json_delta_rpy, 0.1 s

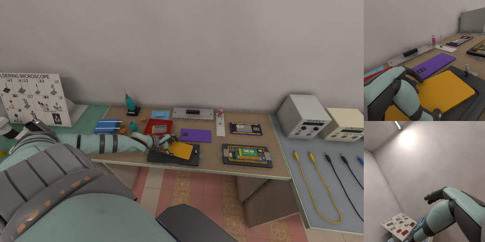R 295 -393 159, 100 5 8, 2 -93 36, 81, tips 13 -10 103, 18 89 104, 3 90 105. L 356 327 25, 16 -51 -84, -96 -29 -1, 44, tips 14 -1 100, 13 -78 99, 5 -37 58. Base. Head 37 45. Camera 97 50 659, 50 42 -76, 60 -80 -5

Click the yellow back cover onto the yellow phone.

{"left": {"position": {"x": -0.3, "y": 0.0, "z": 0.2}, "grip": 0.35, "middle": {"middle_x": 0.0, "middle_y": 0.0, "middle_z": -1.5}}}
